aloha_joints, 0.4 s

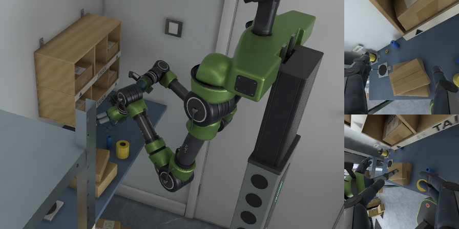R joints 4 11 104 91 -94 89, 551 -32 245, 27 77 -58, 34 -64 -69, 73, tips 0 -46 145, 12 44 146, -12 45 147. L joints -16 8 124 6 -105 83, 563 151 219, 59 41 -69, -9 -82 -56, 126, tips 0 75 146, 12 -74 146, -12 -74 147. Torso joints 640. Base. Camera -300 1294 1320, 35 -74 -57, -86 -49 11
[-0.284, 0.132, 2.164, 0.097, -1.831, 1.440, 1.00, 0.000, 0.075, 0.146, 0.012, -0.074, 0.146, -0.012, -0.074, 0.147, 0.063, 0.186, 1.812, 1.597, -1.640, 1.552, 0.58, 0.000, -0.046, 0.145, 0.012, 0.044, 0.146, -0.012, 0.045, 0.147, 0.640, 0.000, 0.000, 0.000]

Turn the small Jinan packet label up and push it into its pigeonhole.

[-0.148, 0.107, 2.146, 0.309, -1.784, 1.702, 1.00, 0.000, 0.075, 0.146, 0.012, -0.075, 0.147, -0.012, -0.075, 0.147, 0.063, 0.186, 1.812, 1.597, -1.640, 1.552, 0.58, 0.000, -0.046, 0.145, 0.012, 0.044, 0.147, -0.012, 0.045, 0.146, 0.640, 0.000, 0.000, 0.000]
